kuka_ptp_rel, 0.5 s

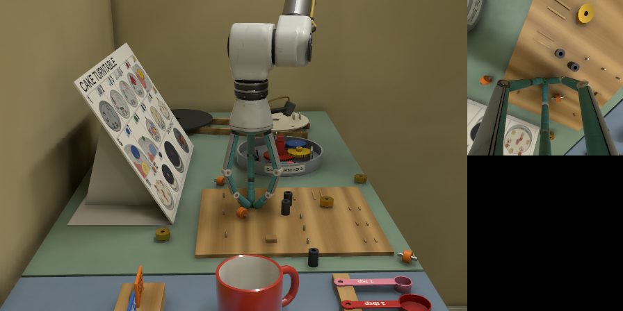R joints 92 57 -115 112 81 -68 -10, 527 -291 20, 0 1 -100, 40 92 1, 9, tips 0 -13 199, 10 6 199, -7 4 200. Torso joints 409. Base. Camera 910 558 459, -36 -87 -35, -92 38 -1

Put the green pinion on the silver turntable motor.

PTP_REL {A1 4.70, A2 4.29, A3 2.56, A4 4.20, A5 3.66, A6 -5.65, A7 -1.71}
GRIP(0.0)
SET_thumb({thumb_x 0.0, thumb_y 1.5, thumb_z -0.6})
SET_index({index_x -1.5, index_y -1.0, index_z -0.4})
SET_middle({middle_x 0.5, middle_y -0.8, middle_z 0.0})
